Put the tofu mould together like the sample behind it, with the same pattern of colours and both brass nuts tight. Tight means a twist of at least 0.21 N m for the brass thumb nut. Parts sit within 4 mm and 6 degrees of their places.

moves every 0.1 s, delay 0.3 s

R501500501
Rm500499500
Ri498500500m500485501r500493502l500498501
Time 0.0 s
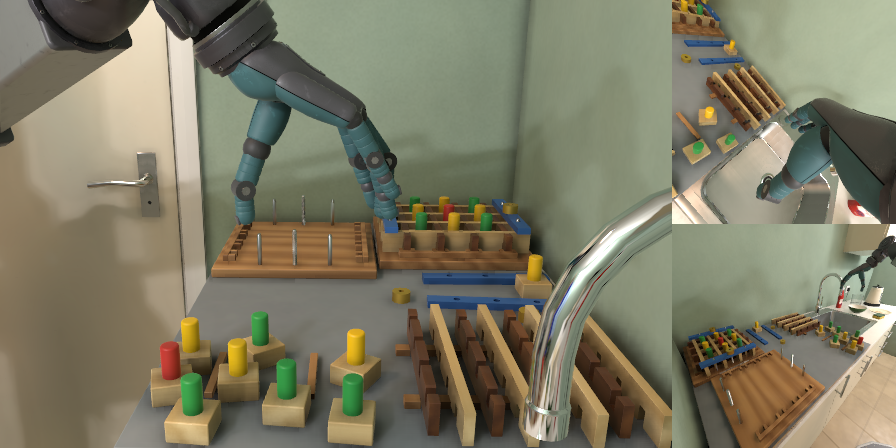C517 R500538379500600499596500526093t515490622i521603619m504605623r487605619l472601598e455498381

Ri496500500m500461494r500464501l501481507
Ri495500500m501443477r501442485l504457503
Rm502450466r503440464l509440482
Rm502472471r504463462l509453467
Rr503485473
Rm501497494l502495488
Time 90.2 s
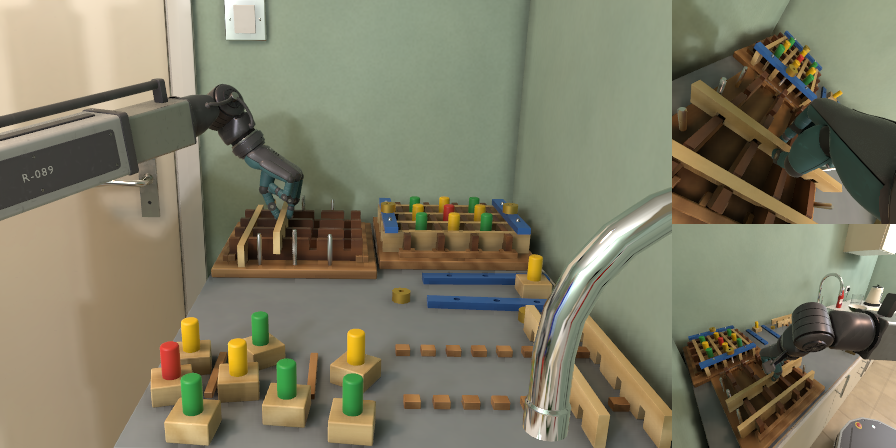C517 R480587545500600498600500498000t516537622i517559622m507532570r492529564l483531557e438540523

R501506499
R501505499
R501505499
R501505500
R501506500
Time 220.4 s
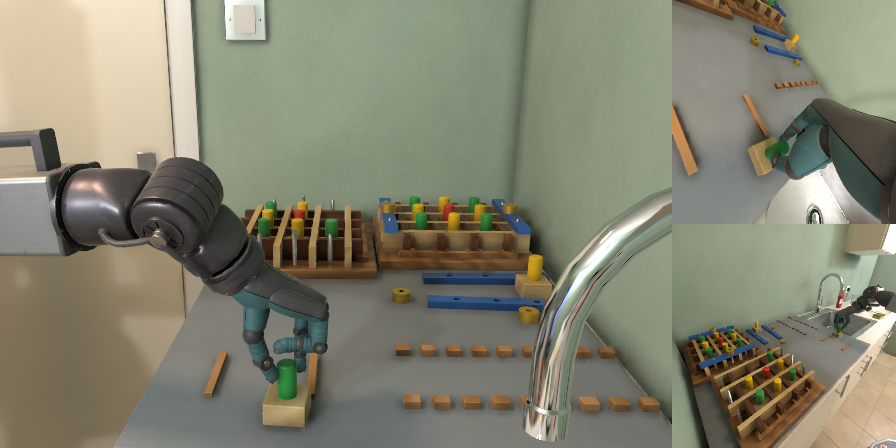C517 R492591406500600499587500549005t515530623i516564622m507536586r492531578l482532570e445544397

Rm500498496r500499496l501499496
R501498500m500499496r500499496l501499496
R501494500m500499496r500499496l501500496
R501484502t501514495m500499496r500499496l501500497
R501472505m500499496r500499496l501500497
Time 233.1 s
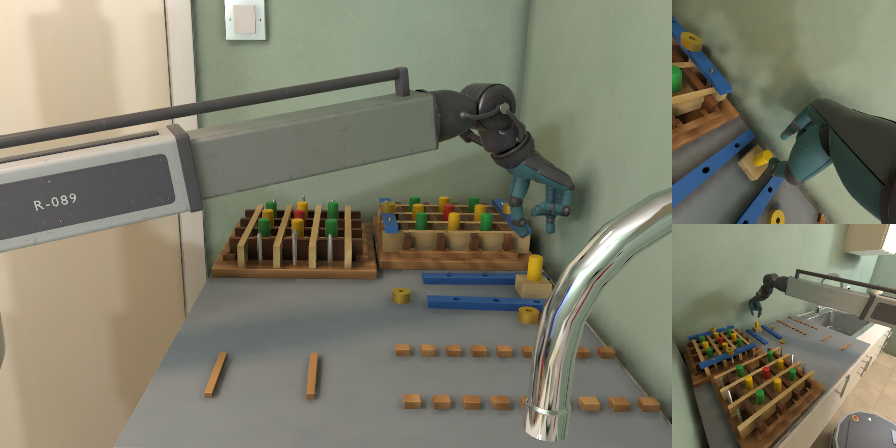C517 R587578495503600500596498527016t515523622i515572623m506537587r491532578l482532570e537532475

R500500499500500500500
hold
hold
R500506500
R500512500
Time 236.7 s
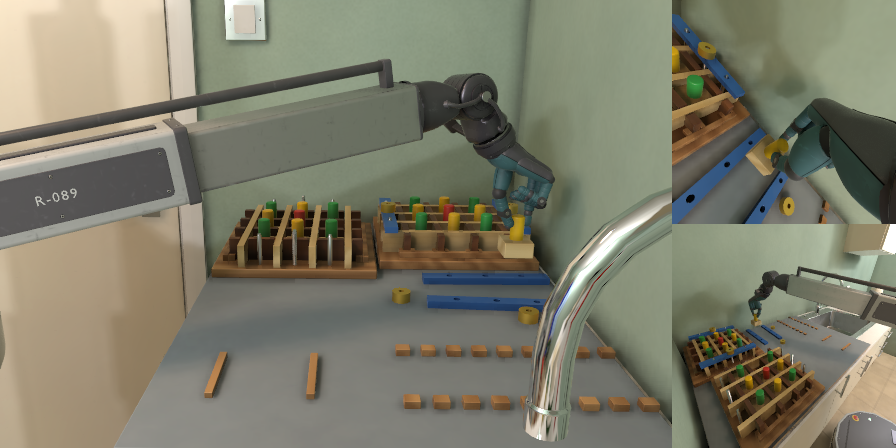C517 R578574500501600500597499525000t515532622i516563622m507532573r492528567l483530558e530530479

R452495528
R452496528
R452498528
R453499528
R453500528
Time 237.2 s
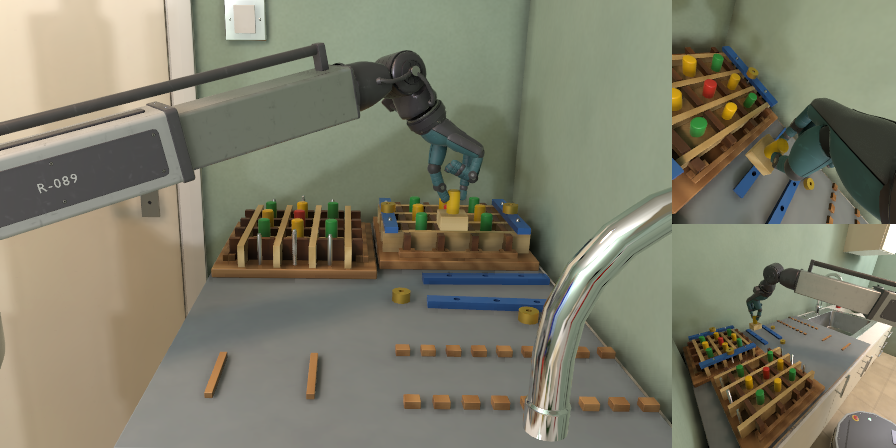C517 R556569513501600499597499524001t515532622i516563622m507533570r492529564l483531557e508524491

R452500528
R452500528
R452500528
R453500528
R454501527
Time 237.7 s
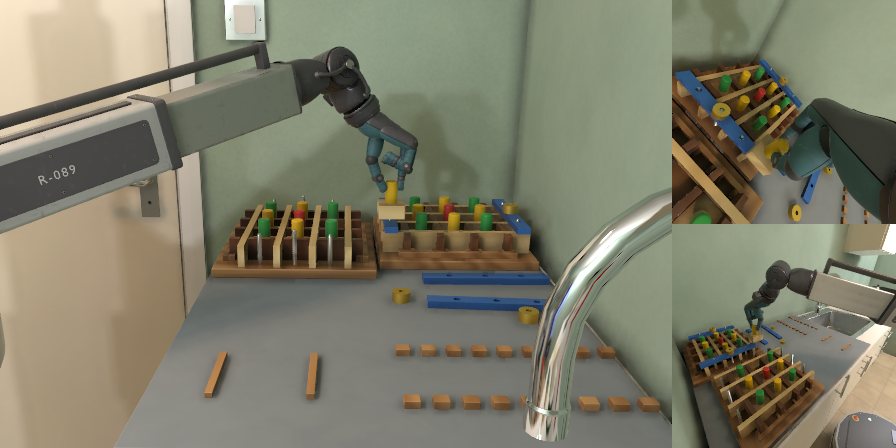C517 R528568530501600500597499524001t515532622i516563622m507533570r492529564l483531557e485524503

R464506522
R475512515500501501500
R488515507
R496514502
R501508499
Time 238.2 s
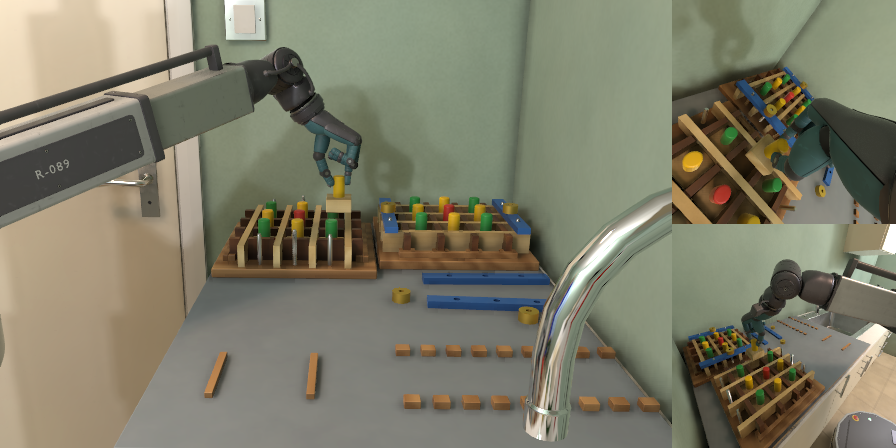C517 R506570544501600500597499524001t515532622i516563622m507533570r492529564l483531557e464525515

hold
hold
hold
hold
hold
R502500499
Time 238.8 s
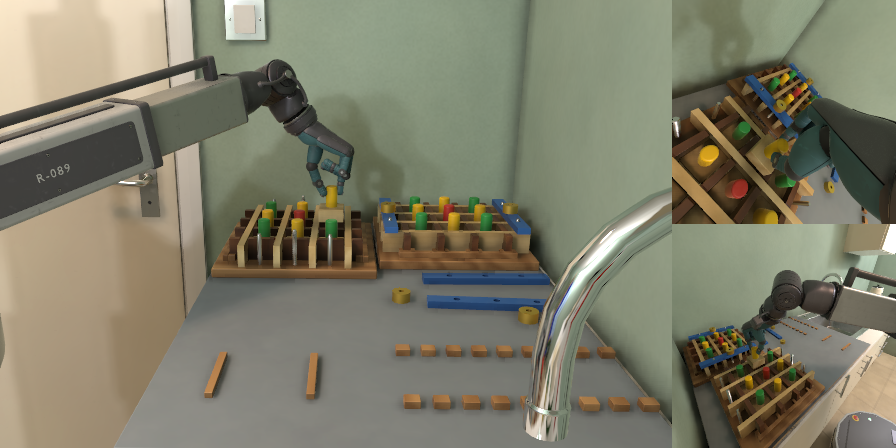C517 R504575545501600500597499523001t515532622i516563622m507533570r492529564l483531557e461530516

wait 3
R501501499501499500500
R502503498
R502504497501499501500
R502505497501499501500
R501506498
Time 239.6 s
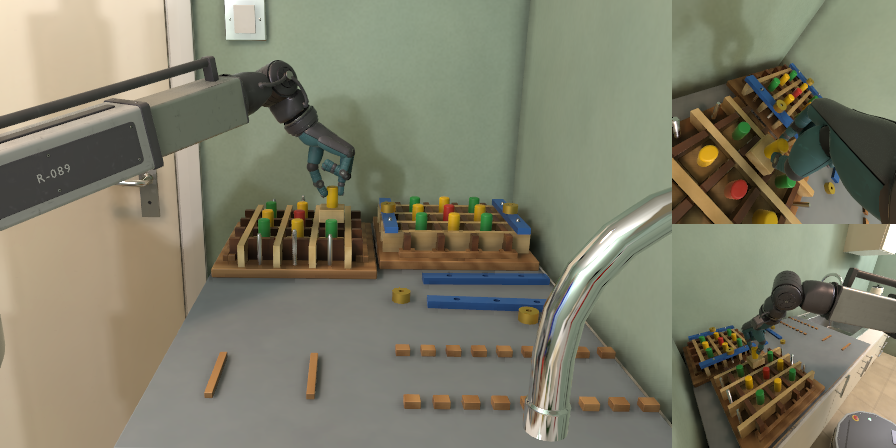C517 R504575545501600500597499524001t515532622i516563622m507533570r492529564l483531557e461530516

R501506499
R501505500
R501505499
R501505499
R501506499
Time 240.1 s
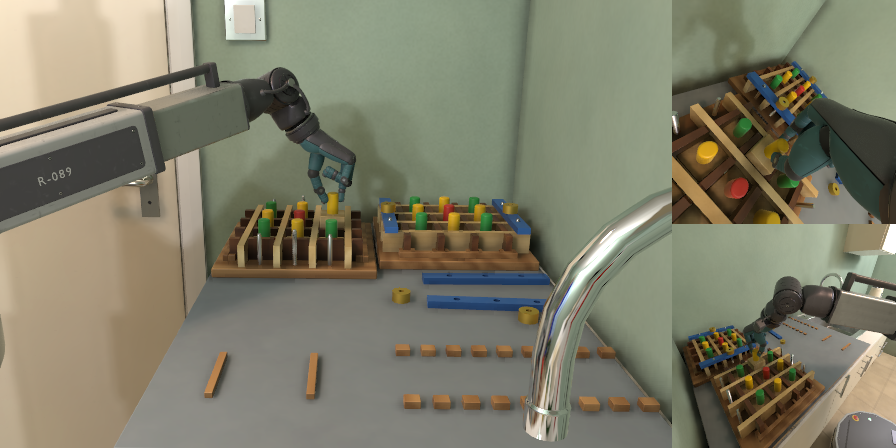C517 R504578545500600501597500525001t515532622i516563622m507533570r492529564l483531557e462532515

R501506499
R501506499
R501505499
R501505499
R501505499
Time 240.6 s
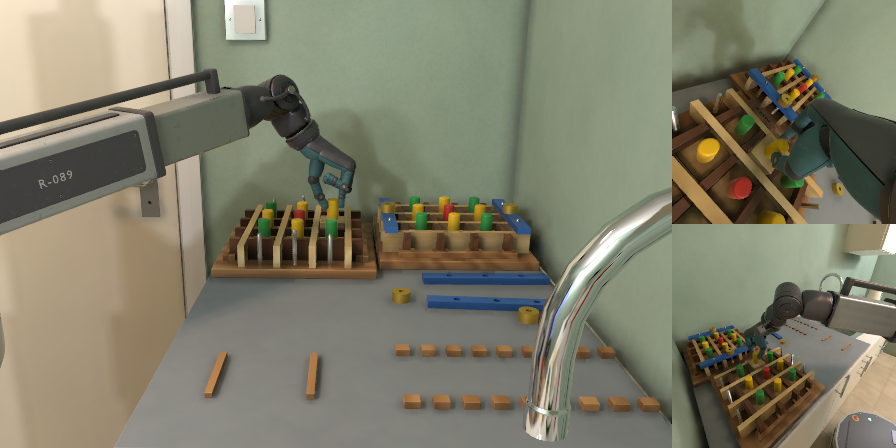C517 R504581545500600501597500525001t515532622i516563622m507533570r492529564l483531557e462535514

R501506499
R501506500
R501506500
R501505499
R501505499
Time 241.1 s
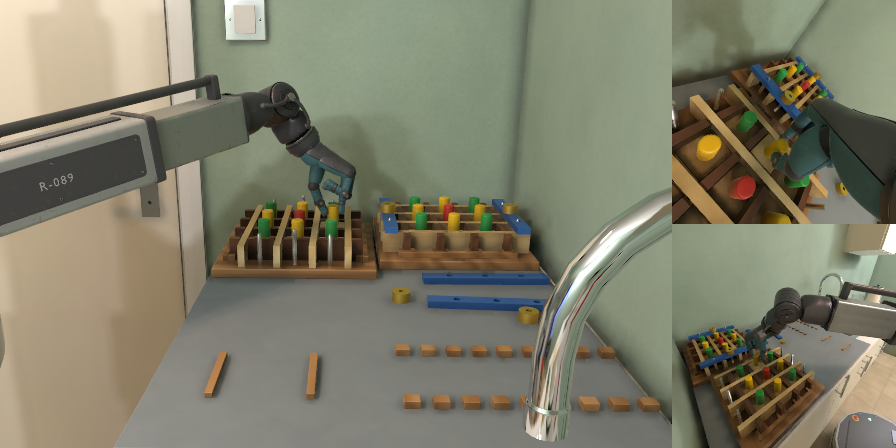C517 R504585544500600501597500525001t515532622i516563622m507533570r492529564l483531557e462538514

R501506499
hold
hold
R501500499
hold
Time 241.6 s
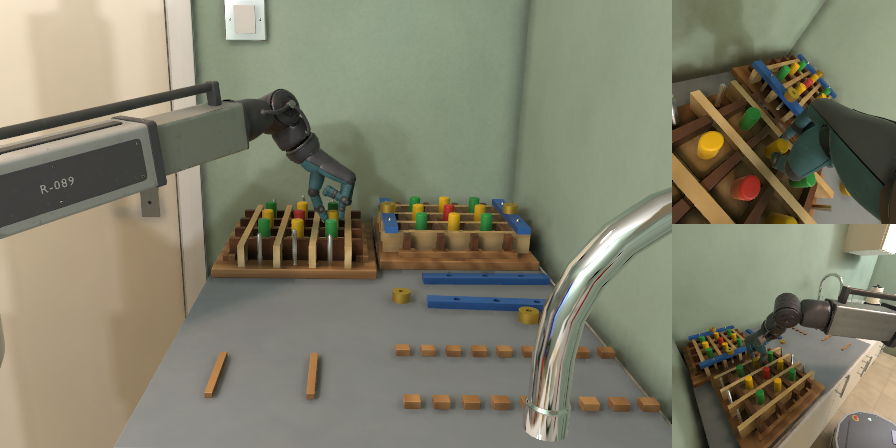C517 R504587545500600501597500525001t515532622i516563622m507533570r492529564l483531557e462540514

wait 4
Rt501509497i502491498
R501499499t500502500i500498500r500500499
Rt500499500i500501500r500500501
R501497499r499500500
R501491499t500499500i500501500r500500499
R503483498500499500500r500500499
R511480490499494500500t500496500i500504500
R521480480499489500500t500493499i499507500m500502505r500500503l500501504
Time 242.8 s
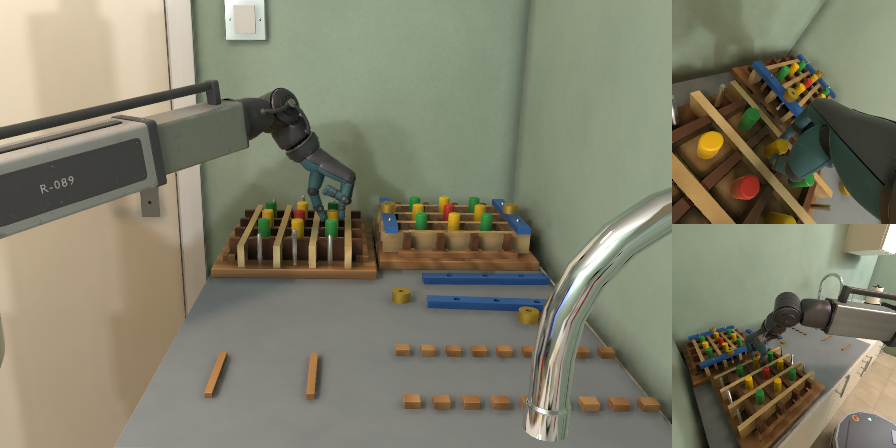C517 R504586544500600501597500525004t515530622i516565623m507533570r492529565l483531557e462540514

R530488471498484500500m500501510l500500508
R534495467497482500500t500497500i500503500m500500510r499501509l500500510
R536499466497481500500i500501500m499501509l500500505
R536500466498481499500m499503505
R535500466498481499500m499503504r500501503l500501502
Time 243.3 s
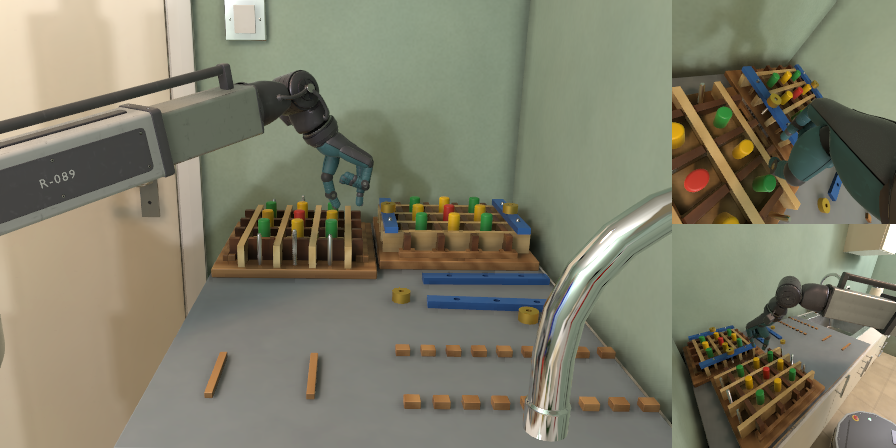C517 R511578537500600499592500538013t515524622i515570623m507534575r492529567l483531560e469533506

R535500465497481499500m500501503r500501503
R535500465497481498500m500500502l500501502
R535500466497480498500m500500502r500501502l500501504
R535500466498480498500
R535501465498481498500l500500502
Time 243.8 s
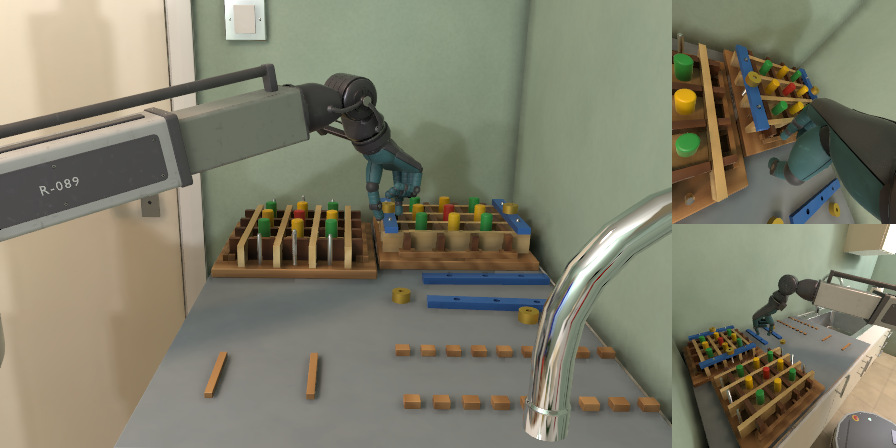C517 R531578518502600494572503570016t515523622i515571623m506536585r492531577l482532567e489532488

R535502465498481498500l500500501
R535504465497481498500
R535507465498481497500
R534511465498481497500
R534519466498481497500
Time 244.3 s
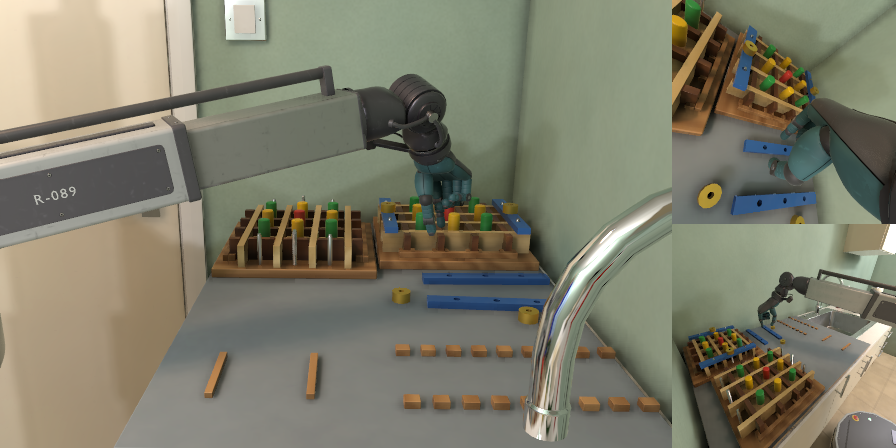C517 R549579500509599492543504590016t515523622i515571623m506536587r492531578l482532570e510532470

R532525468498482498500
R524531476499487498500
R515531485500492499500
R507526493500496499500
R503517497
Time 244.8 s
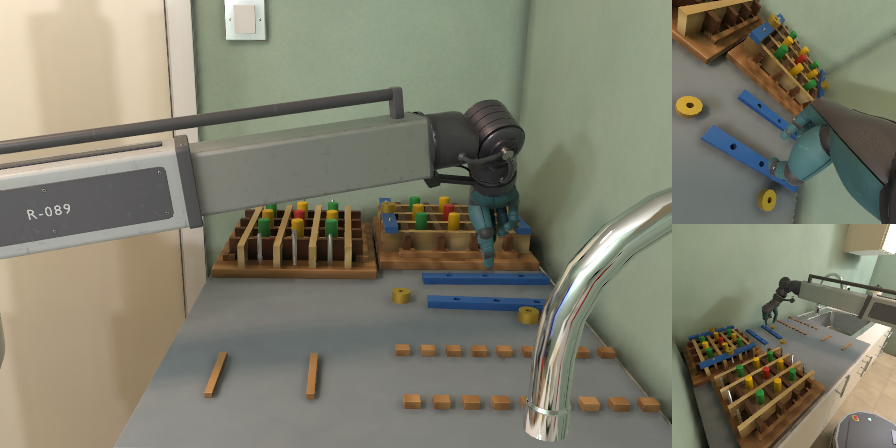C517 R566588483516598492512506599016t515523622i515571623m506536587r492531578l482532570e532538455

R500509499
hold
hold
hold
hold
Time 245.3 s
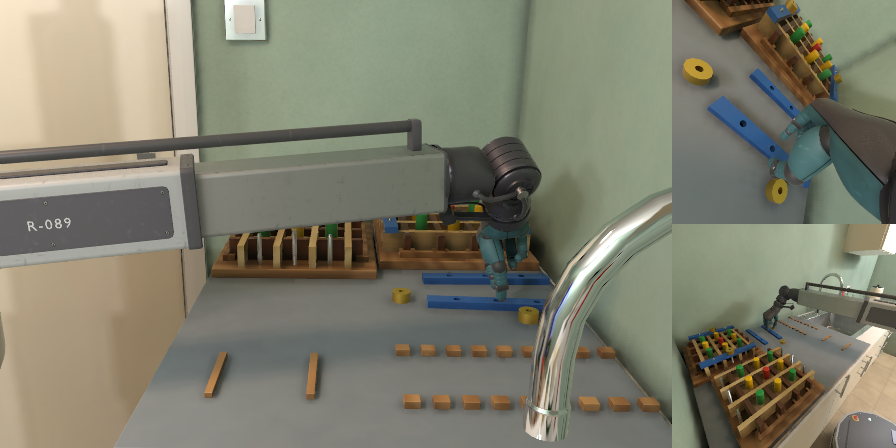C517 R569598480517598493507506600016t515523622i515571623m506536587r492531578l482532570e537548451

hold
R500499500
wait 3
R500506500
R501511500
R501512500
R501509499
R500507499
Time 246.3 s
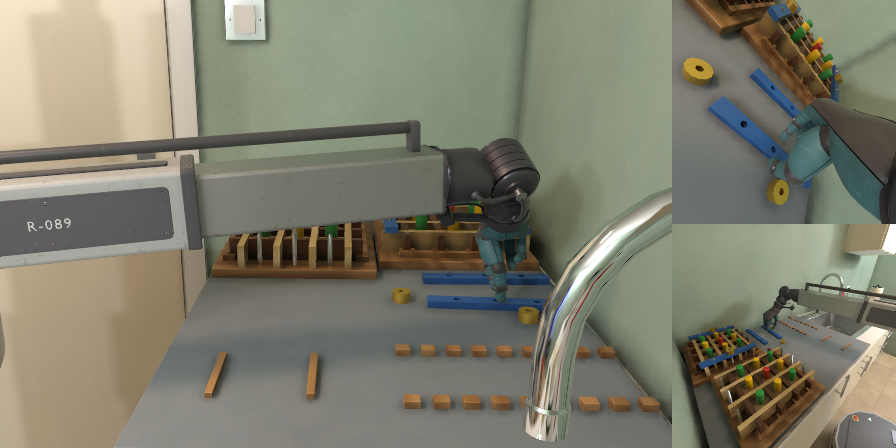C517 R569599481517598493507506600016t515523622i515571623m506536587r492531578l482532570e537548451

R500505499
hold
Ri500501500
R501501500
hold
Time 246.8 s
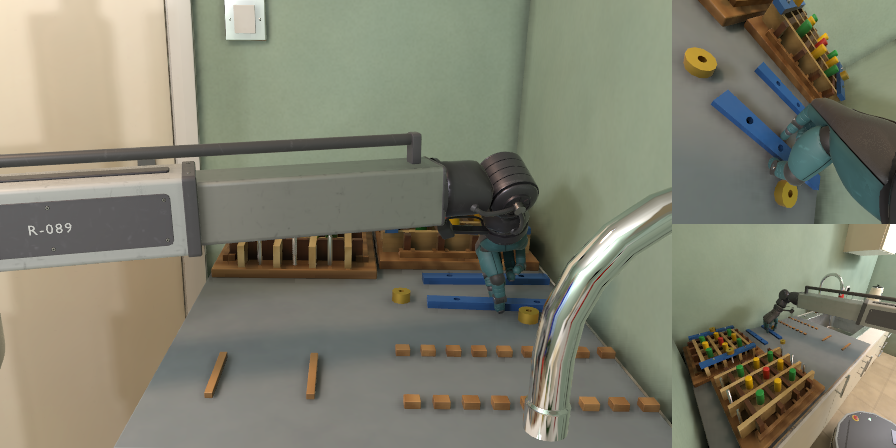C517 R569603480517598493507506600016t515523622i515571623m506536587r492531578l482532570e537552451

Rt500502500
Rt500506500i500497500
Rt500509500i500494500
Rt500511500i501491500
Rt500505500i501489499
Rt500501499i500498500
Rt501507497i501493499m500499498r500499497l501500499
Rt502514495i502488498m500498496r500499496l501499496
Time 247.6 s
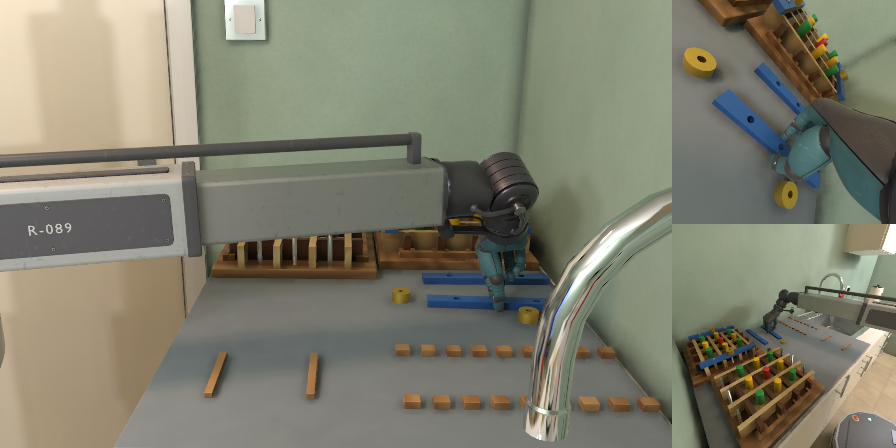C517 R569603481517598493507506600008t515530622i515568623m506536587r492531578l482532570e537552451

Rt502516494i502486497m500498496r500499496l502499496
R500500499t502517494i502485496m500498496r500499496l502499496
Rm501498496r500499496l501499496
Rm501499496r500499496l501499496
Ri502484497m500499496r500499496l501499496
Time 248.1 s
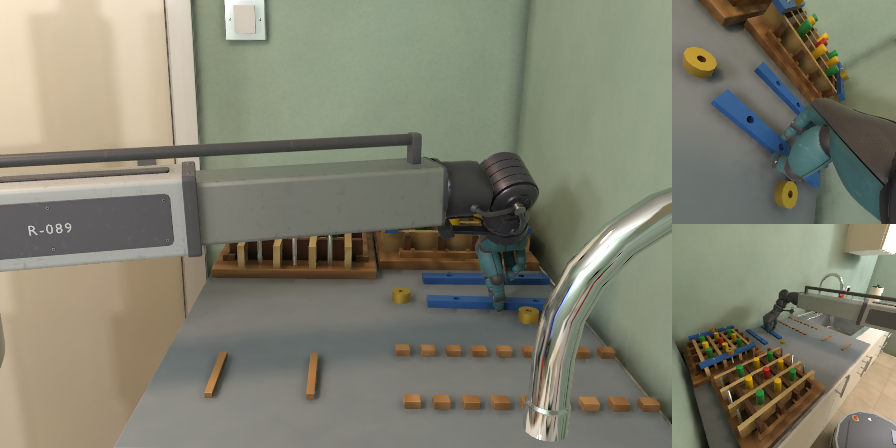C517 R569603481517598493507506600004t515532622i515565623m506534583r492531575l483532567e537552451

Rm500499496r500499496l501500496
Rt501513496i502486497m500499496r500499496
R501499500t501507498i501493499m500499496r500499496
Rm500500497r500500496l500501499
Rl500501501
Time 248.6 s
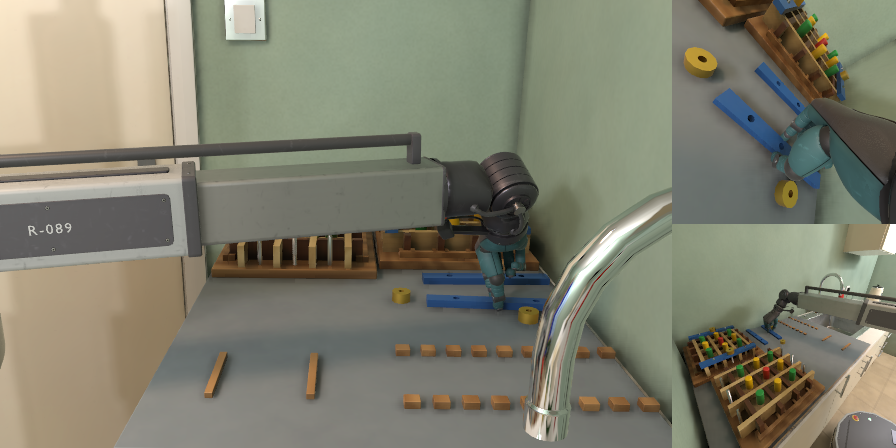C517 R569603481517598493507506600002t515532622i515566623m507533577r492529570l484530560e537552451

R500496499m500501499
R500489499
R498477500
R493467503
R482460507
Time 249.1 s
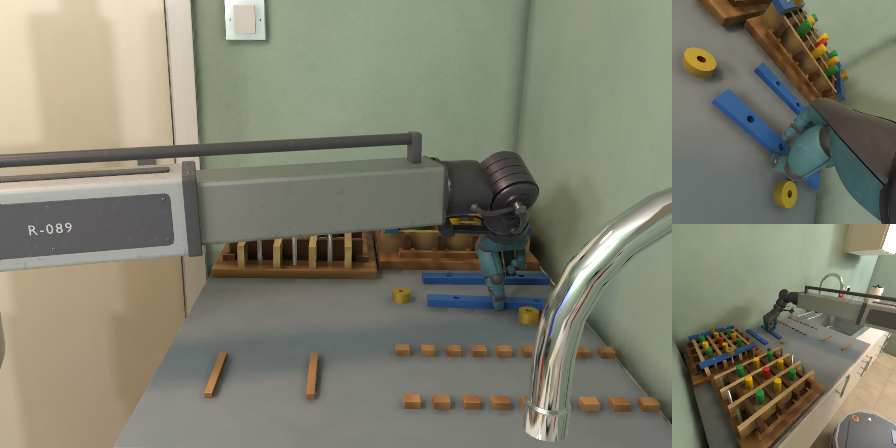C517 R569602481517598493507506600003t515531622i515566623m507532573r492529567l484531558e537552451

R471459511501499500500
R461466516t501510497i501492498r500501498
R455475519t501511496i501490498m500500499l501500500
R451483520500499501500t501513496i502488498m500500498r500500497
R449488520t501514495i502486497l500500499
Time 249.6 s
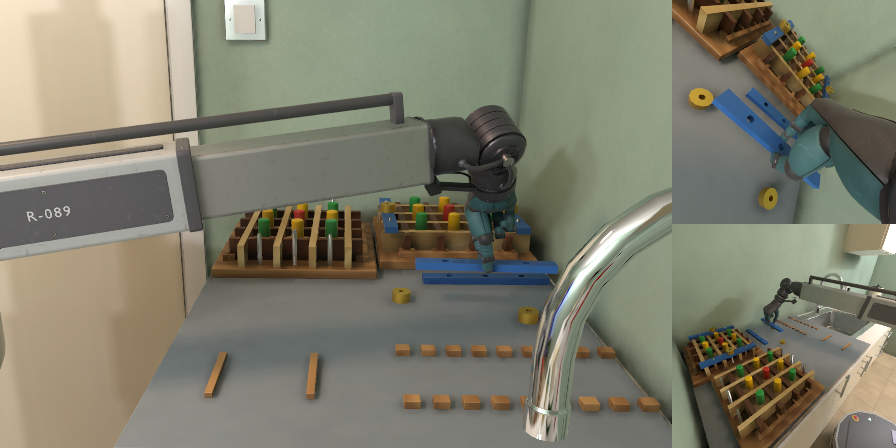C517 R562586483518598494507505600003t515531622i515566623m507533573r492529567l483531558e530537453

R449494520501498501500t501515495i502484496m500500498r499500497
R449496521i502483496
R448498521
R448500521501499501500
R449500521
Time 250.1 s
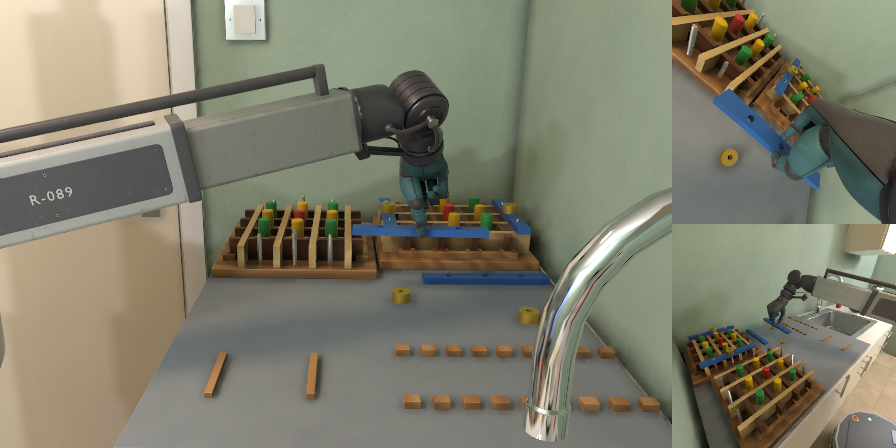C517 R537577494518598494505505600002t515532622i515566623m507533571r492529565l483531557e507531461

R449500521501498500500
R448500521
R449500520501499501500
R456500517501499501500
R465502514
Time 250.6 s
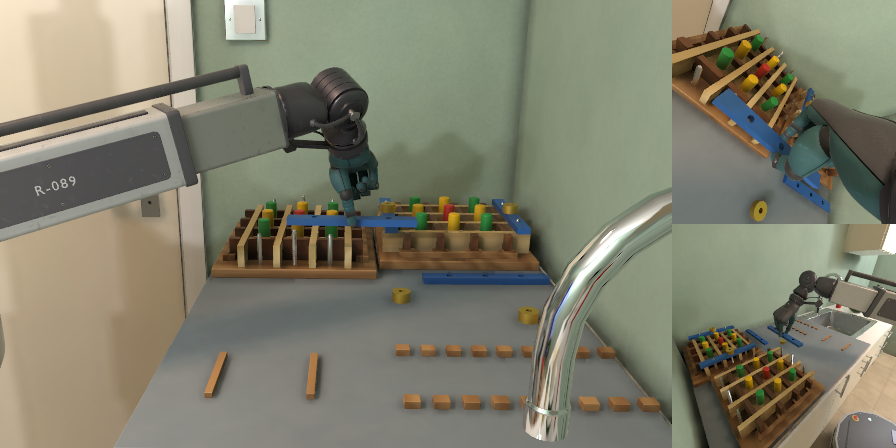C517 R509577506518598496503504600003t515532622i515566623m507533570r492529564l483531557e481531469

R478505509
R489508504t501511497i501489498l501500500
R497506501t501507498i501493499l501500501
Rm500500501r500500499l501500502
Rm500500502r500501500l501500503
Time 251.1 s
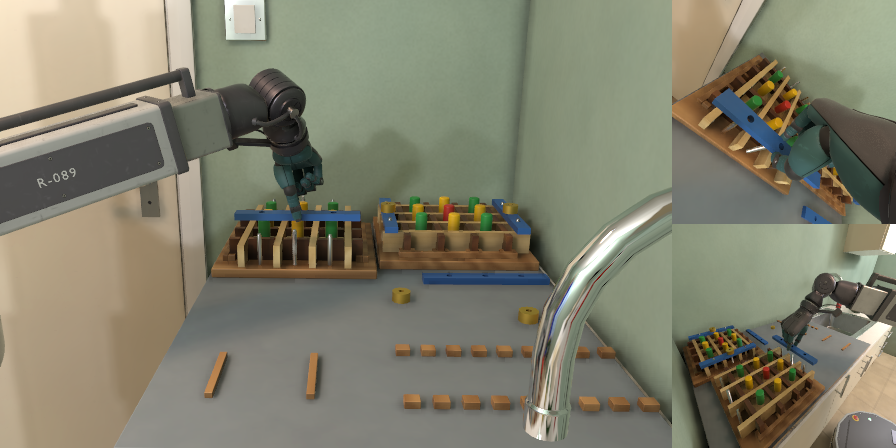C517 R488578515518598497501503600003t515532622i515566623m507533570r492529564l483531557e462533474

Rm500500503
hold
hold
R502500499
hold
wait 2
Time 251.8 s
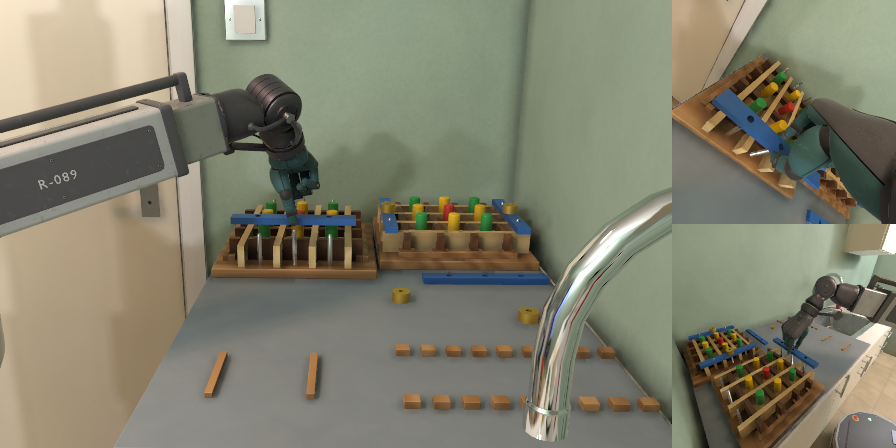C517 R487579515518598497501503600003t515531622i515566623m507533573r492530566l483531558e461534475

R502501498
R502503498
R502505499
R501506499499500500500
R501506499
R501506499
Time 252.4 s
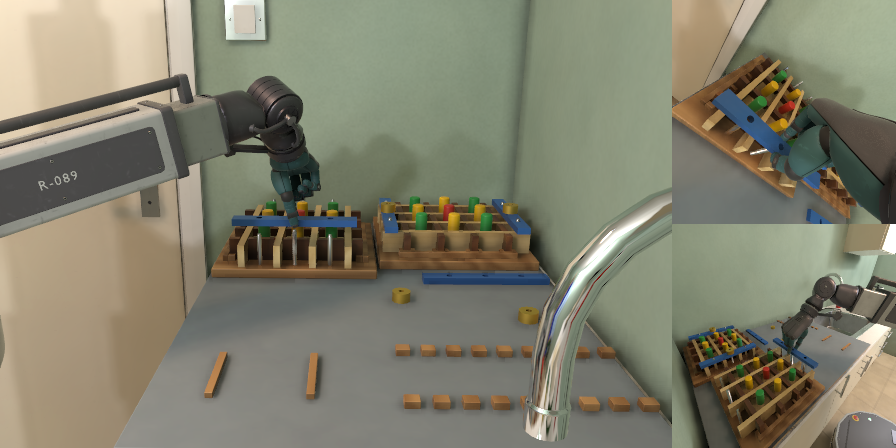C517 R488580515518598497501503600003t515531622i515566623m507533573r492530566l483531558e462534474

R501506499
R501506499
R501505499
R501505499
R501505499
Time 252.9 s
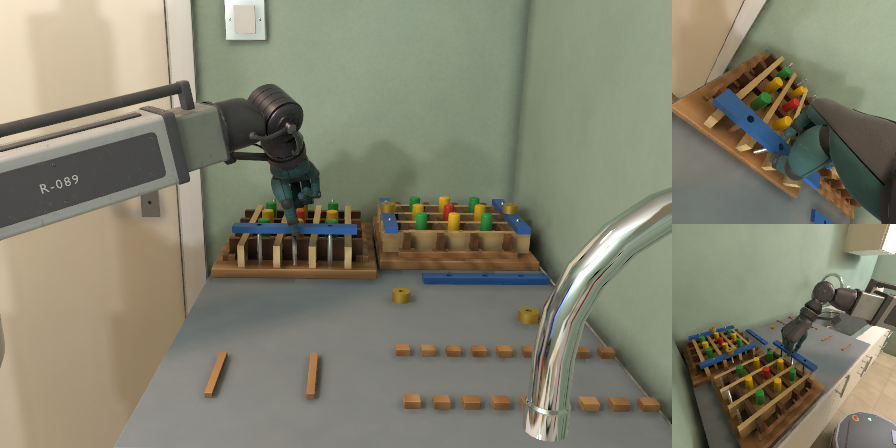C517 R488583515518598496501504600003t515531622i515566623m507533573r492530566l483531558e462537475

R501506499
R501506499
R501506499
R501506499
R501505500
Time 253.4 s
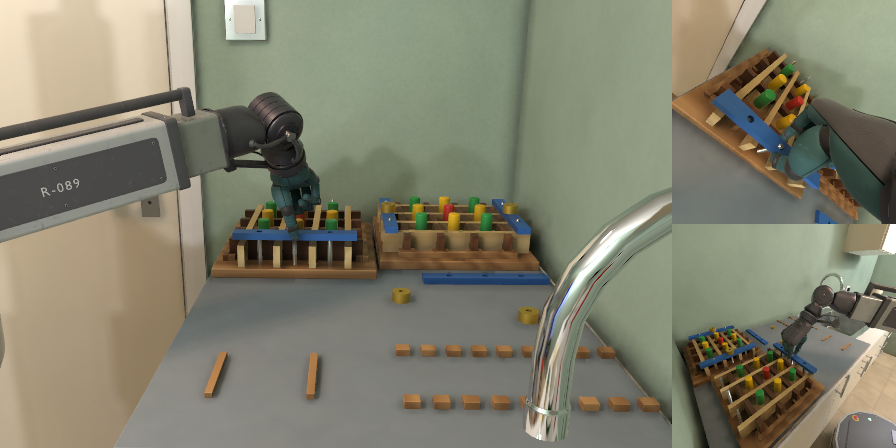C517 R488587515518598496501504600003t515531622i515566623m507533573r492530566l483531558e462539475

R501503500
hold
Rt501510497i501492499
Rt501512496i501490498m500500499r500500498
Rt501509497i501492498l501500500
R501500499t500503499i500497499r500500499l501500500
Rt500499500i500501500m500500501r499500500l500500501
R502499499r500500501l500500501
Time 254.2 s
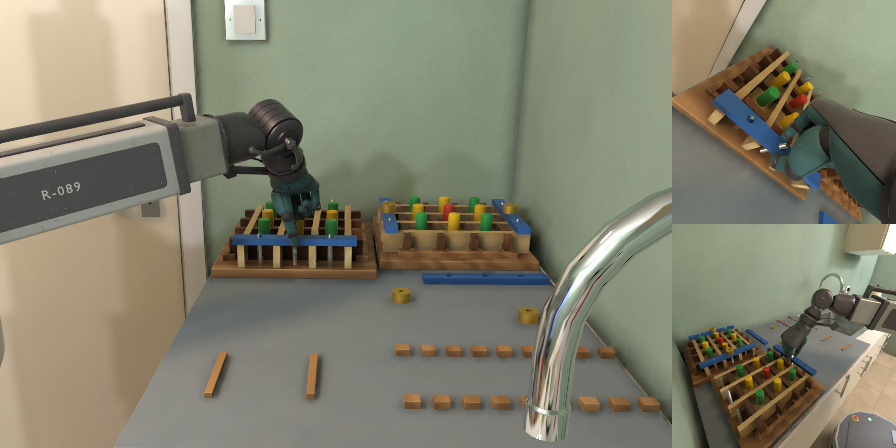C517 R488589515518598496501504600003t515531622i515565623m507533573r492530566l483531558e462541475

R502497499t500499500i500501500
R502491499t500499500r500500499
R505485499t500497500i500503500r500500499
R520484498500499499500t500493500i500506500m500501503r500500503l500500502
R538487496500499498500t500494500i500504500m500500506r499500503l500500508
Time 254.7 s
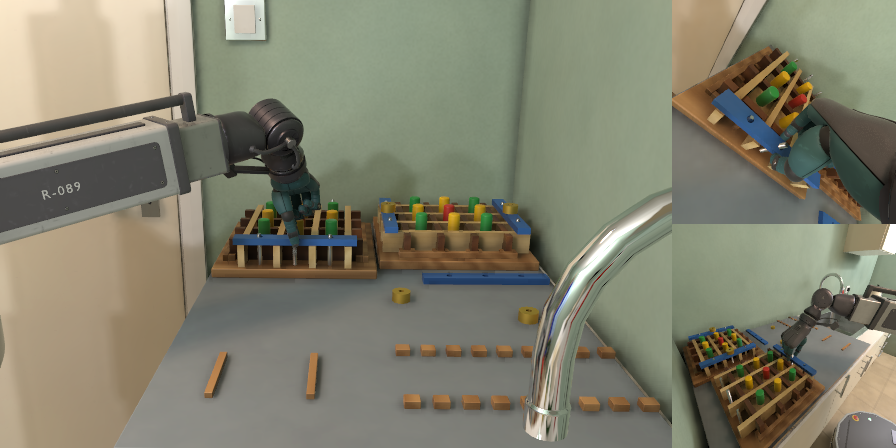C517 R488589515518598496501504600006t515530622i515567623m507533574r492529567l483531558e462541475

R551493495500500497500m500501505r499500503l499500506
R555497494500500497500t500499500r499500503l500500506
R556500494500500496500m499501503r500501503l500500505
R556500494500500496500m499501503r500501503
R555500495499499496500m500501503r500501503l500501502
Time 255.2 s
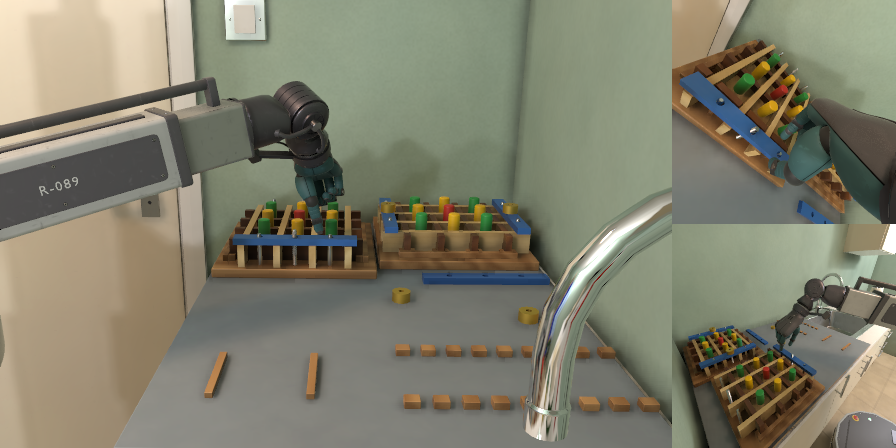C517 R501582514520598496501504600015t515523622i515572623m507533579r492529571l482531563e473536475

R556500495499499496500m500501503r500501503l500501502
R556501494500500496500m500501503l500501502
R556502494500500496500m500501503l500501502
R555504494500500496500m500501503l500501502
R554507495500500496500
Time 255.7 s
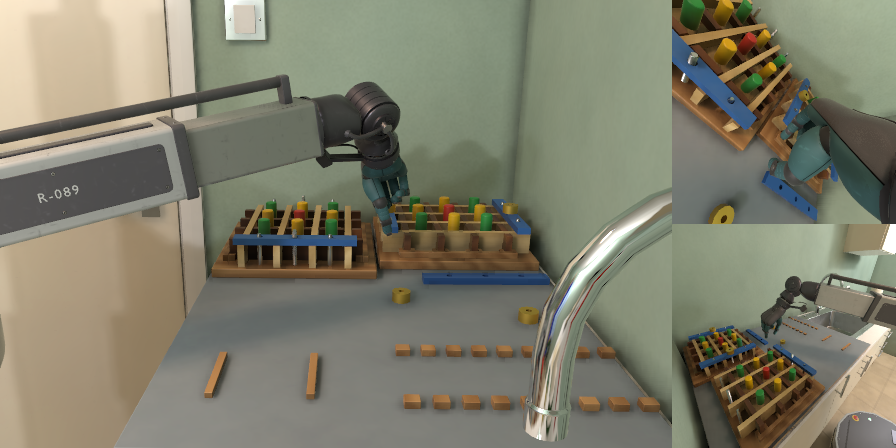C517 R530582511526596495500505600016t515523622i515572623m507535583r492531576l482531568e498535475

R553514495500500496500
R549520495500500496500
R538525496500500497500
R525527497500500498500
R512524498
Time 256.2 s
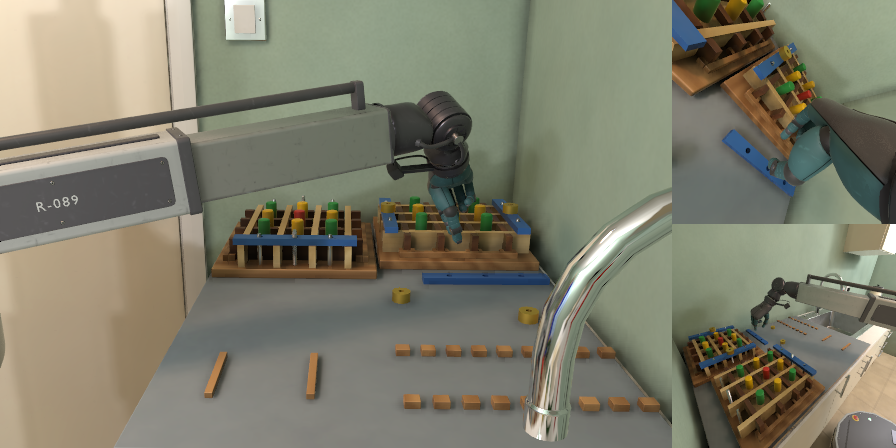C517 R558585508532595495500505600016t515523622i515572623m507536586r492531578l481532570e523538474

R504517499500500499500
R500508499
hold
hold
hold
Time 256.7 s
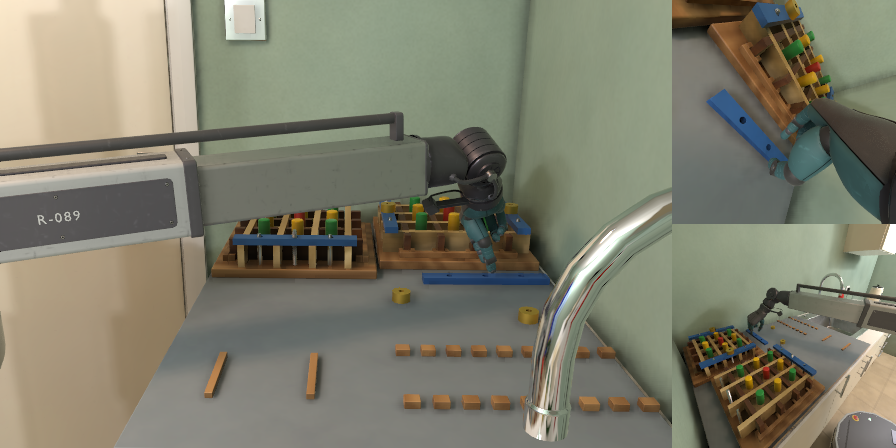C517 R570597507534594495500505600016t515523622i515572623m507536587r492531578l481532570e533549473

hold
hold
R500500500
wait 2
R500499499
hold
R500500499
R500505499
R500510499
R501511500
R501509500
